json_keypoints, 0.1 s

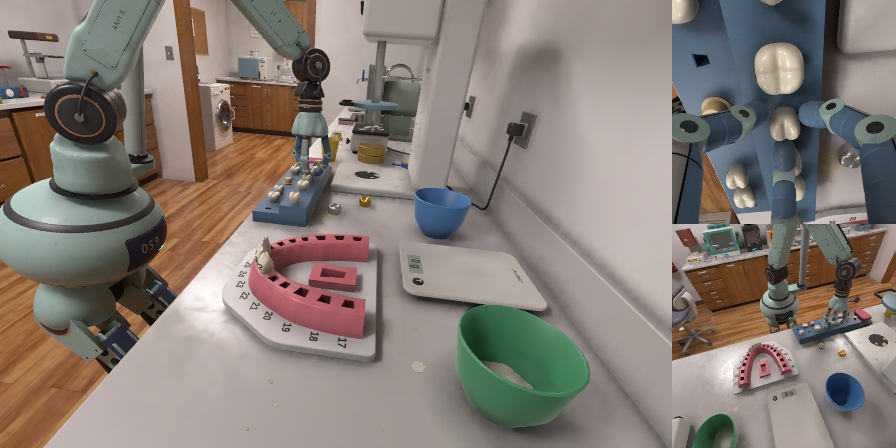R 405 181 68, 4 -7 -100, 82 -57 7, 26, tips 0 -21 147, 18 11 147, -18 11 146. Base. Camera 557 -659 326, -8 90 -43, 99 12 7
{"arm": {"points": [400.5, 189.9, 187.7, 386.2, 194.2, 66.4, 424.1, 167.9, 69.8], "thumb": [0.0, -21.5, 147.1], "index": [18.1, 10.8, 146.6], "middle": [-18.0, 10.6, 146.1]}, "base": [0.0, 0.0, 0.000]}

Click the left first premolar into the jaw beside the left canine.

{"arm": {"points": [400.4, 189.9, 187.8, 389.7, 191.7, 66.8, 420.4, 170.4, 69.6], "thumb": [0.0, -15.5, 147.1], "index": [14.1, 7.8, 146.6], "middle": [-15.0, 8.7, 147.1]}}
